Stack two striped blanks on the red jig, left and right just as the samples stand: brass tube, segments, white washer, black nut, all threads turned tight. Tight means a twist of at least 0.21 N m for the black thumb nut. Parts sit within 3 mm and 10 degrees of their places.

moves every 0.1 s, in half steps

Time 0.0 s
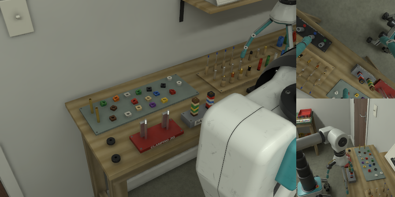C538 R600634466500600500422500437175t500404700i583548700m417548700e659559395

R499498496
hold
hold
hold
R499496498
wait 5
R497498497
R489500498500502500500
R474504499500506500500
R456508501498510501500
R435514502496516501500
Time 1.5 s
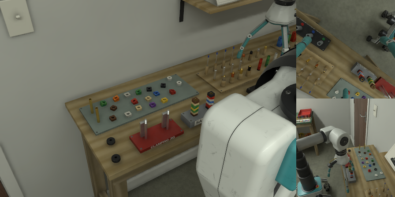C538 R596635467500600499420499440175t500404700i583548700m417548700e658559398

R414516503496520501500
R392518500496524501500
R374520498496528501500
R357520491494532500500
R344520485494534500500
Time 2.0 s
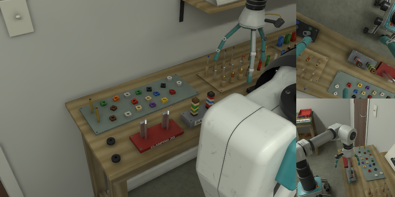C538 R573639467499600496411497455175t500404700i583548700m417548700e649566412

R333516477496536499500e409552598
R325512469497538499500e398544596
R321506457499540496500e388542591
R321500449499542496500e378538586
R324496439501542496500e371536578
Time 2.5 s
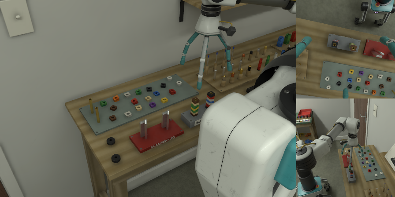C538 R538642460500600494402499481175t500404700i583548700m417548700e627576432

R329492431501540497500e369530568
R340488425504538499500e370524557
R349486422504538499500
R364484421506536498500
R379484422506532500500
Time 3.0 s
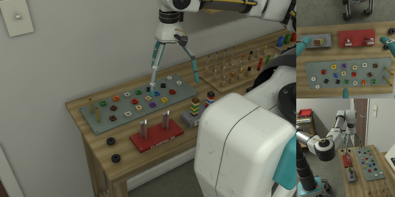C538 R507640446501600496400501507175t500404700i583548700m417548700e599581444

R394482427506528500500
R413482433504524501500
R429484443503520501500
R445488454503516501500
R463490467503512501500
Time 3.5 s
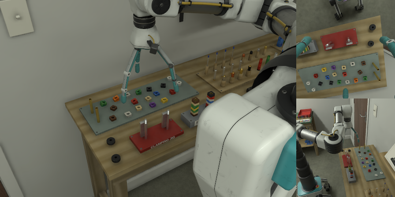C538 R491637435500600499402501522175t500404700i583548700m417548700e581583447

R477494478
hold
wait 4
R501496496
R500496494
hold
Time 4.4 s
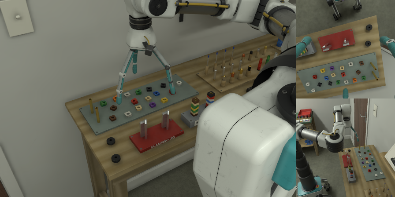C538 R489637433500600500403500524175t500404700i583548700m417548700e577583448

R500496494
hold
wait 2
R494502500500504500500t500505500i495497500m505497500
R486506503500508500500t500511500i491495500m509495500
R479512505500512500500t500512500i490494500m510494500
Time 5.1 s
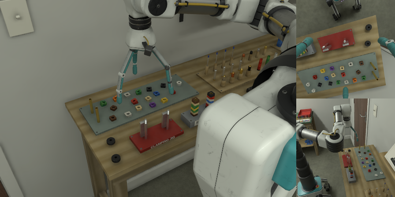C538 R489637433500600500403500526166t500410700i577545700m423545700e577583448

R471516508500514500500t500511500i491495500m509495500
R466520512502518499500t500511500i490495500m510495500
R460524514502522499500t500511500i491495500m509495500
R453530517502524499500t500511500i491494500m509494500
R448534521501528502500t500511500i491494500m509494500
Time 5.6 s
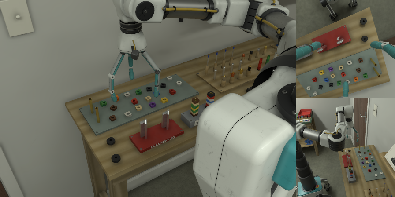C538 R482642436501600500407501538129t500430700i562536700m438536700e571585447

R444536522501530502500t500511500i490494500m510494500
R444536522501530502500t500511500i490495500m510495500
R442536521501530502500t500511500i490495500m510495500
R442536521502530499500t500511500i490494500m510494500
R442536521502532499500t500512500i490494500m510494500e454512491
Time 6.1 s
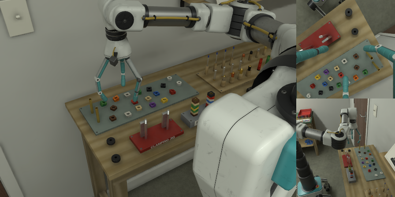C538 R470649441500600499417501556091t500449700i545526700m455526700e561589446

R442536521502532499500t500512500i490494500m510494500
R442536523503530501500t500512500i490494500m510494500
R444536522501530502500t500512500i489494500m511494500
R444536522501530502500t500513500i489494500m511494500
R443536520501530502500t500513500i489494500m511494500
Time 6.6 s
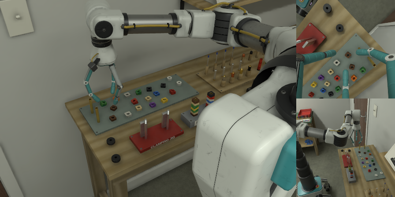C538 R459657446500600499431501572051t500470700i529517700m471517700e550592443

R447532519503528501500t500511500i489493500m511493500
R451530517503526501500i495497500m505497500
R459524515503522501500i495497500m505497500
R464522513502520499500t500506498i492496498m508496498
R472516510502516499500t500501500i498499500m502499500
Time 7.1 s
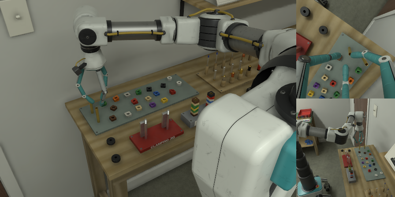C538 R449663450500600500445500583023t500482699i516509699m484509699e541594440

R477512508501512502500t500499500
R486508503
R494502500501504502500
hold
hold
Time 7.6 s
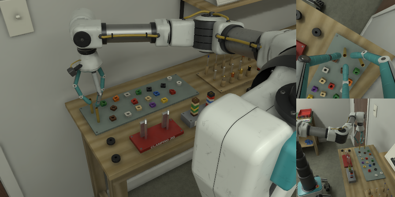C538 R447665451500600500449500586025t500481699i517510700m483510700e538595438

hold
R501510496
R502522495
R502534495
R502534495
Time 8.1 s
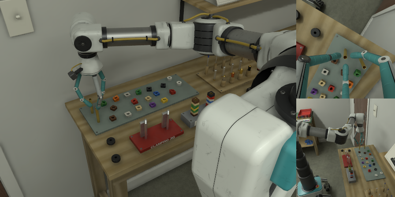C538 R447669451500600500450500586025t500481699i517510700m483510700e538597438

R501530496
R501524496
hold
hold
hold
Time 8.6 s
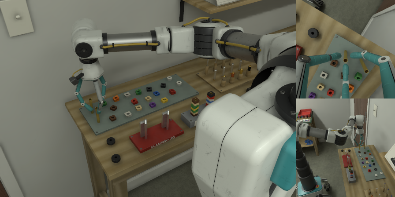C538 R447673450500600500450500586025t500481699i517510700m483510700e538599437

hold
Rt500502500i497498500m503498500
Rt500504500i495497500m505497500
Rt500504500i495497500m505497500
Rt500504500i495497500m505497500
Rt500504500i495497500m505497500
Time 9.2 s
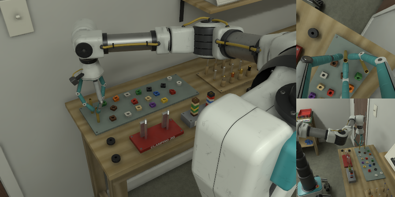C538 R447673450500600500450500586011t500487699i510506700m490506700e538599437

Rt500504500
Rt500501500i498499499m502499499
Rt500503498i494497497m506497497
R499496498
R499478498t500504499i495497498m505497498e499484504
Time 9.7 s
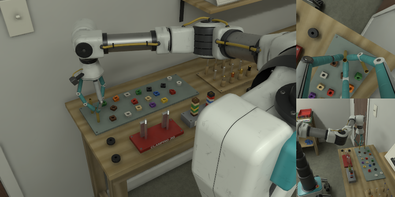C538 R447673451500600500450500586006t500488699i507505699m493505699e538599437

R499456496
R501424496
R502404495t500504499
R510388492
R526386482
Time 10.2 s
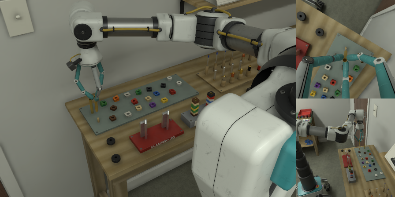C538 R448657450500600500450500586006t500488699i507505699m493505699e539593439

R556406467e552466526
R587434452e581480531
R613464441
R625482432i496496499m504496499
R630494429
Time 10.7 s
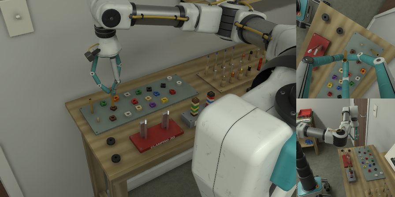C538 R466647441499600501450499586006t500488699i508504699m492504699e555589445

R628498429
R620500432
R608500439
R586504450
R563508463
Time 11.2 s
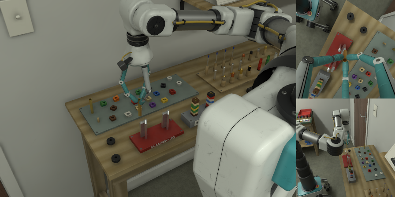C538 R488647429499600501450499586006t500488699i508504700m492504700e575591446

R536506477
hold
R506500492499498498500
hold
R501498497
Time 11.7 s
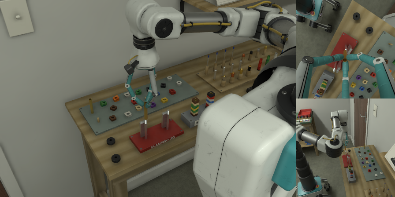C538 R491648427500600500449500586006t500488699i508504700m492504700e579592446

hold
R500498500
R498502501
R497506503498500501500
R496508501
R498508501
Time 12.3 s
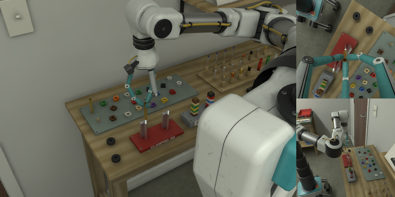C538 R491649428500600499449501586006t500488699i508504700m492504700e579592446

R497510499
R499510498
R499512498e506498500
hold
R501504497
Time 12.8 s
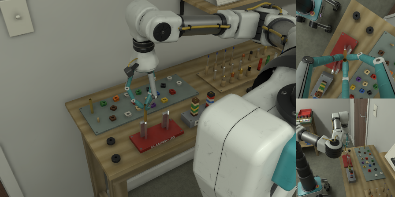C538 R491652428500600499449501586006t500488699i508504700m492504700e580592446

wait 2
R499498496
hold
R499500496
R499514496
R499530496
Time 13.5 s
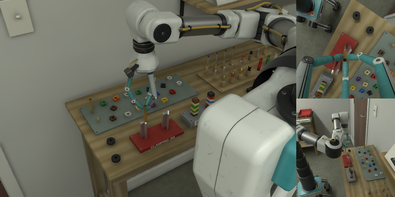C538 R491652428500600499449501586006t500488699i508504700m492504700e580593446

R499546498
R501556497
R501562497
R501562496
R501556496
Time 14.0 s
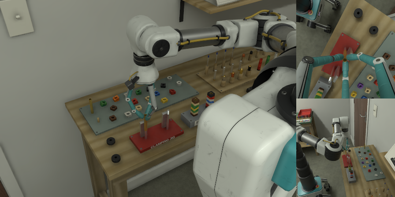C538 R491663428500600499449501586006t500488699i508504700m492504700e581598444

R499546496
R499534498
R499526498
hold
hold
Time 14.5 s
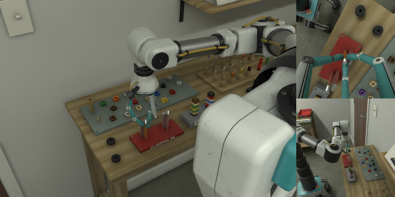C538 R491671428500600499449501586006t500488699i508503700m492503700e581601443

R499502498
hold
hold
hold
Rt500503499i498499499m502499499
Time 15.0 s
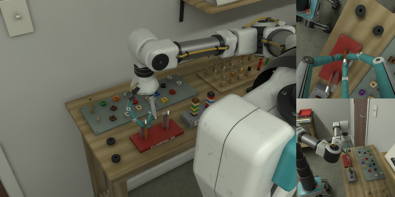C538 R491671428500600499449501586007t500488699i508503700m492503700e581602443

R501494496t500499500i499500500m500500501
R501490496i501501500m499501500
R501482496t500498500i501501500m498501500
R501466496t500498500i502501500m498501499
R497448499t500497500i503501500m498501500
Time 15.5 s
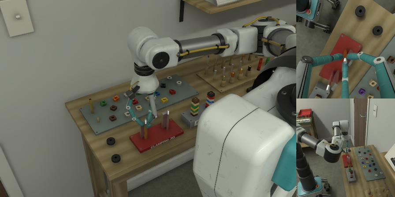C538 R491669428500600499449501586011t500486699i510504700m490504700e581601443

R479440512t500494500i507505500m493505500
R456442526t500496500
R427462545m496503500
R406484559e417486504
R395500569e406490499
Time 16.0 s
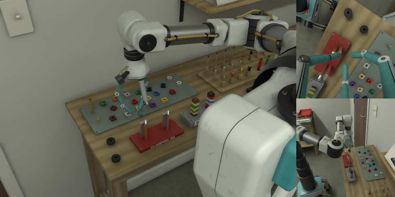C538 R482660434500600499449501586025t500481699i517509700m483509700e572597445

R390508573m500501500e398492494
R388510574i499500500e396494488
R388512574e397492484
R388510574504500501500
R388510574
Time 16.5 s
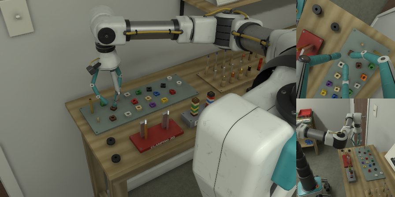C538 R460663449501600498449502586025t500481699i516509700m483510700e551595442

R393510570
R404508564
R421508553
R440504540
R464502523
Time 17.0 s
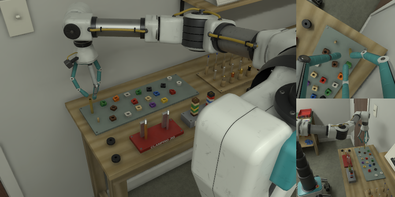C538 R441665462501600499449501586025t500481699i516509700m483510700e529592435

hold
hold
hold
hold
hold
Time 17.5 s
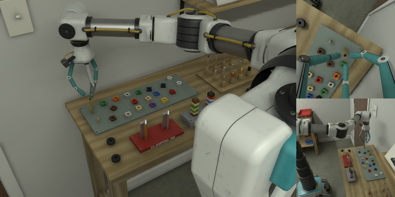C538 R439665464500600500449500586025t500481699i516509700m483510700e526592433

R501510497
R501522497
R501532496
R501534496
R501532496
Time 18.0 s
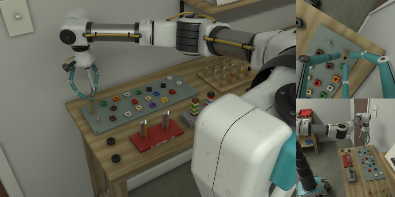C538 R439670463501600500449500586025t500481699i516509700m483510700e526594433

R501526497
hold
R501506496
hold
hold
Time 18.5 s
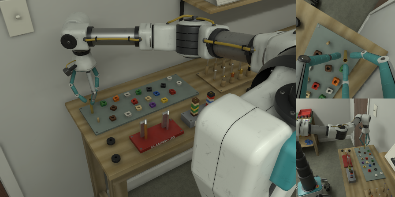C538 R439673463500600500449500586025t500481699i516509700m483510700e526596432

hold
Rt500503500i497498500m503498500
Rt500505500i495497500m505497500
Rt500505500i495497500m505497500
Rt500505500i495497500m505497500
Rt500505500i495498500m505497500
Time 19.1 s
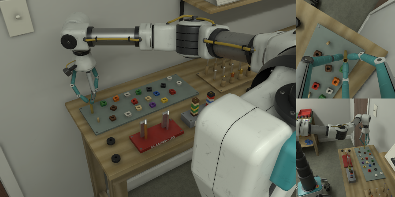C538 R439673463500600500449500586010t500488699i510505700m490506700e526596432

Rt500501500i498499499m501499499
Rt500504498i494496497m506497497
hold
R499494498t500504499i495497499
R499476498
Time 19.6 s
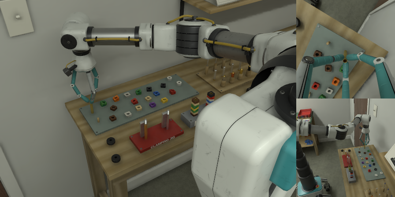C538 R439673464500600500449500586007t500489699i508504699m491505699e526596432

R499454498m505496499e498474507
R501424496e505460513
R503400497
R514386493
R531384487
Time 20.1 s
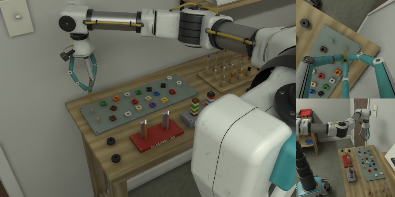C538 R440657463500600500449500586007t500489699i508504700m491505700e528589435

R565408475
R597436463
R624466456e629506548
R635484450e642510541
R641494448
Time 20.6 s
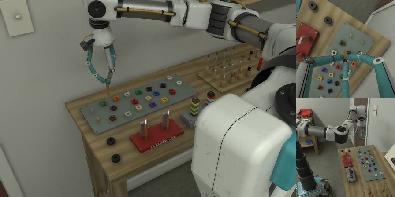C538 R460647456500600501449499586007t500489699i508504700m491505700e548587444

R642498445
R642500445
R642500445
R641498448
R639498449
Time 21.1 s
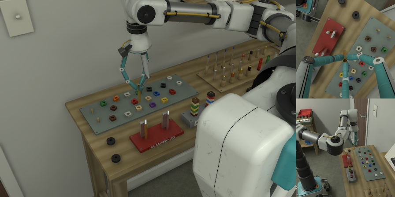C538 R489647447500600501449499586007t500489699i508504700m491505700e577589447

R631500449
R619500453
R595504462
R569506473
R540506482
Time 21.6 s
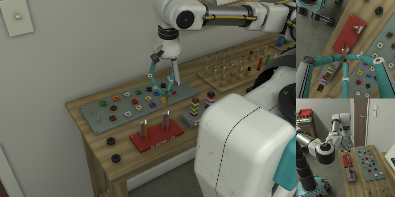C538 R509648439500600501449499586007t500489699i508504700m491505700e599588443

hold
hold
hold
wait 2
R497498499
R497502499503500501500e510494499
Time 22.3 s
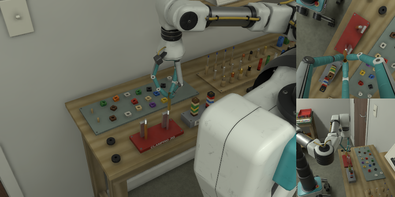C538 R511648439500600500449500586007t500489699i508504700m491505700e601588443

R496506499
R497508499
R499510498503500501500
R499510498
R499510498
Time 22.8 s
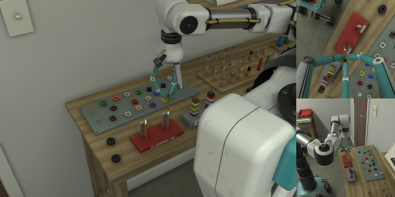C538 R510650439500600502449498586007t500489699i508504700m491505700e601588443

R499510496
R499508496m504496498
hold
hold
hold
